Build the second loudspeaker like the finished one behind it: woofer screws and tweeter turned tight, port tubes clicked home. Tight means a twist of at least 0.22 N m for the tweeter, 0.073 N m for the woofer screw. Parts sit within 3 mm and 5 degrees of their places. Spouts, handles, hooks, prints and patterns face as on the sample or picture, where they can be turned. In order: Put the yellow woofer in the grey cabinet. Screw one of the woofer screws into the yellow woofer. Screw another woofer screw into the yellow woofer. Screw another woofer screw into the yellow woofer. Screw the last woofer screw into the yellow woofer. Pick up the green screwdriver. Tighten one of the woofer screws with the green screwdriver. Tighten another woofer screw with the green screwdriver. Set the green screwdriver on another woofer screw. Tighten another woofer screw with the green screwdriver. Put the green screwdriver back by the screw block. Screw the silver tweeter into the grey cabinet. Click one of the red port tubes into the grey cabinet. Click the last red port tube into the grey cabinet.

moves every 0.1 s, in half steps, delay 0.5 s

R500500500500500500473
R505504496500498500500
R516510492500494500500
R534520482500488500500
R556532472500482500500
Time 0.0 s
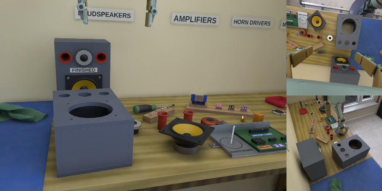C518 R483509441500600500404500473176e443358352

R577546460500476500500
R591556451500470500500
R596560447500468500500
R599562445501468497500
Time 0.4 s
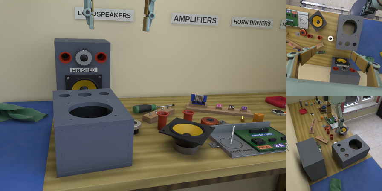C518 R485510440500600500405500470149e444358352

R600564447501466497500
R598566446499466496500
R594566449499466496500
R588568454501468496500
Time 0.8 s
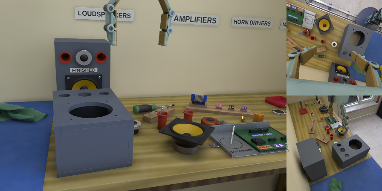C518 R502520431499600500412499452149e454361352

R573564461501472496500
R552558473501476496500
R528556484499480496500
R511556494499484496500
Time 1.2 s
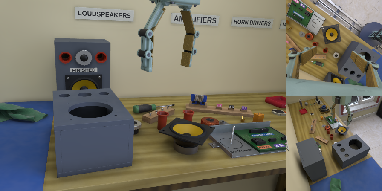C518 R523534420498600500427499432149e469367353

R500550500499490496500
R498534501501494496500
R499518498
R500508500
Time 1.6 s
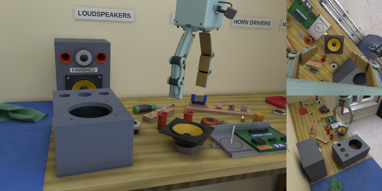C518 R537547412498600501443499418149e483375354

hold
hold
hold
hold
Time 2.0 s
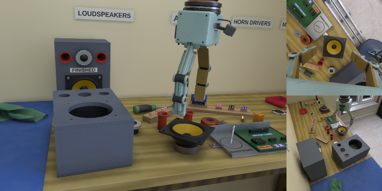C518 R537557412499600500449500414149e487380357

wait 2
R502514499500500500490
R502530499
R503550501
R501558502
R503554501
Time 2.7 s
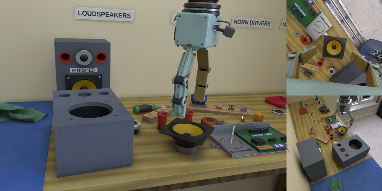C518 R537557412500600500449500414149e487381358

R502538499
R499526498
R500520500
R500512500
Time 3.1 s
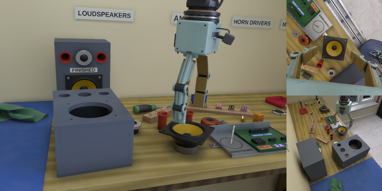C518 R538563412500600500449500414138e489384360

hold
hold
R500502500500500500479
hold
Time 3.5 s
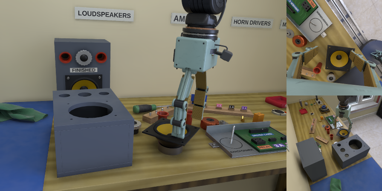C518 R538572412500600500449500414139e493390364

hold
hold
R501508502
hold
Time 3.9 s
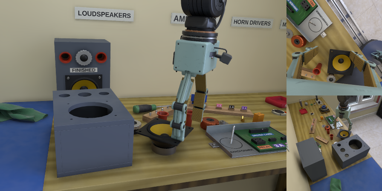C518 R538573412500600500449500414139e493391364

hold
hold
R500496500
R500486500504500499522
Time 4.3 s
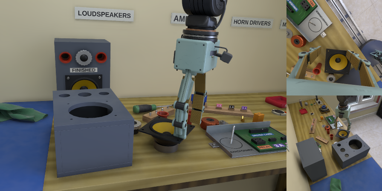C518 R538573412499600499449498414117e493391364

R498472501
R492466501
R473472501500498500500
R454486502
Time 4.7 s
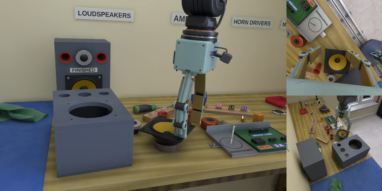C518 R538573412499600499449498414116e493391365

R444498503
R446502502500498500500
R460504500
R475504501
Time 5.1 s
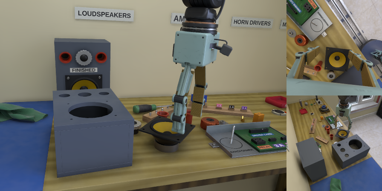C518 R537567412500600501449500414136e491387362

R487502500
hold
hold
hold
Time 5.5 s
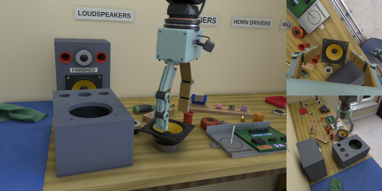C518 R526567412501600501450501413141e484383363

hold
hold
hold
R501508504
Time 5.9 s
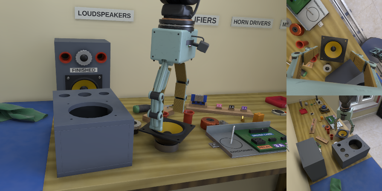C518 R523567412500600500450500413141e483383364

R504518505
R504524505
R501522504500498500500
R501518504
R501516502
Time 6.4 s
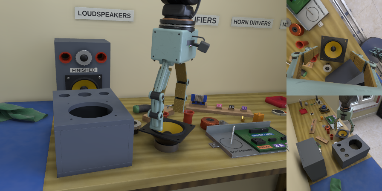C518 R523567412500600500450500413141e483383364

R500510500
hold
hold
R500500500500500500477
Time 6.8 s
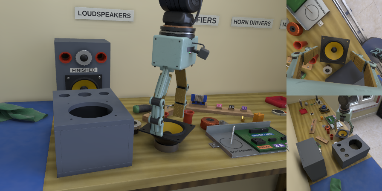C518 R524572413500600500451500413141e485386366

hold
hold
hold
hold
hold
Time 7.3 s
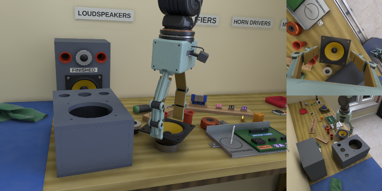C518 R524573413500600500451500413141e486387367

hold
R500500500500500500504
hold
hold
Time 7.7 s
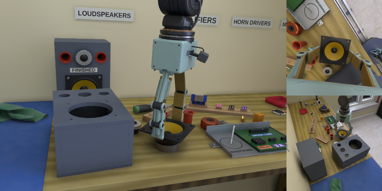C518 R524573413500600500451500413125e486387367

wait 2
R500490500
R500476500500502500500
R500450500500508500500
R500428500500514500500
R497400499500520500500
R490386497500524500500
R462386488499528498500
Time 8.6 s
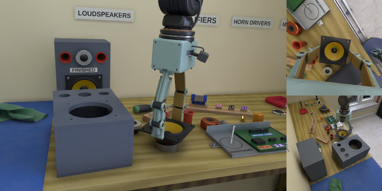C518 R524573413499600500451500413124e486387367

R432402482499530498500
R406422474500532500500
R391438469499530503500
R382454468499528503500
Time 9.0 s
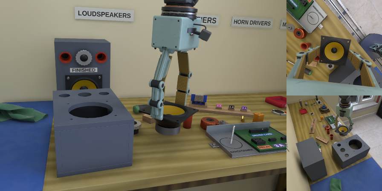C518 R523557413500600500441500420124e480379361

R380462467497528503500
R384470467498526505500
R394478470498524507500
R412488474498522505500
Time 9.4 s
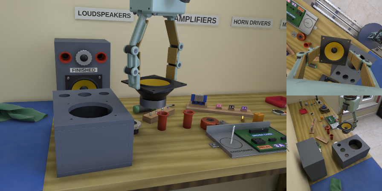C518 R508538409502600501424502435124e465363349

R433498479498520505500
R460514489499514504500
R484528497499510504500
R496532499499506503500
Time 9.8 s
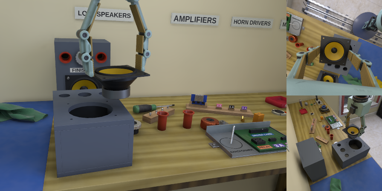C518 R483531402502600501412502452124e448353341

R500524500
R500508500
R500500500500500500500
hold
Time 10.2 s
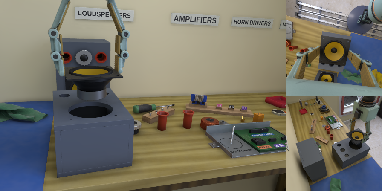C518 R471533398501600501407501464124e440350338

hold
hold
hold
hold
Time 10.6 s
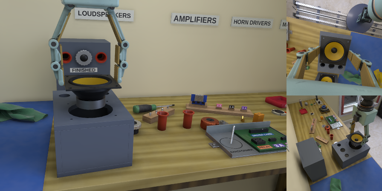C518 R471538398500600500406500466124e443353343

R500506500
R500522500
R500542500
R499552498
R500550500
R500538500
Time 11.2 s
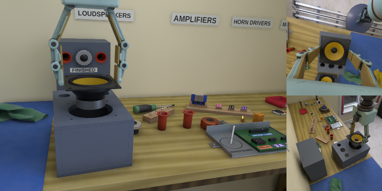C518 R471538398500600500406500466124e443353343

R500524500
R499514498
R499510498
R500508500
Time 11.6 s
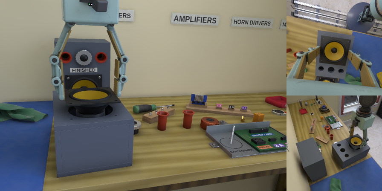C518 R471548398500600500406500466124e447357350

R500504500
hold
hold
hold
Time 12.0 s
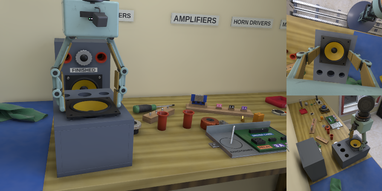C518 R471554398500600500406500466124e449361356

hold
R502502499
hold
hold
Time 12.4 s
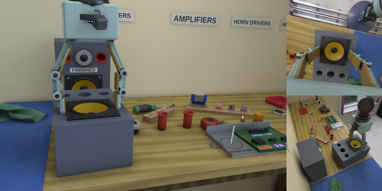C518 R471555398500600500406500466124e450362357

R500506500500500500513
hold
hold
hold
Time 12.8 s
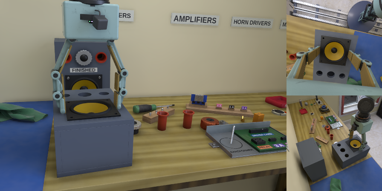C518 R471555398500600500406500466124e450362357

hold
hold
hold
R500490500
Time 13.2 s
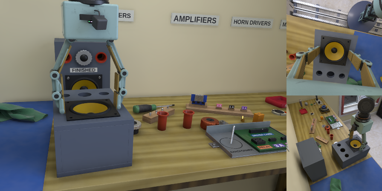C518 R471555398500600500406500466131e450362357

R500476500500500500460
R500458500500498500460
R501448502500494500460
R508450510500492500460
R518458526500490500460
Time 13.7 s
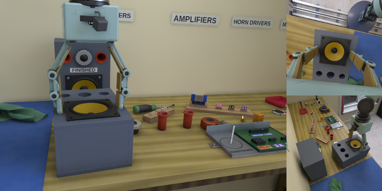C518 R471556398500600500406500466138e450363357

R538480554498488501460
R554498580498484501460
R567516599500482500460
R571524602502482499460
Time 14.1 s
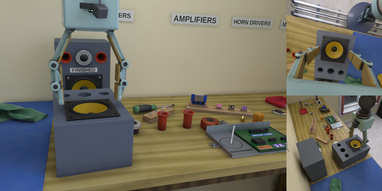C518 R471548398500600500407500464122e447358351

R574530605502484499470
R574534607503484497500
R572536606505484496500
R571540604505484496500
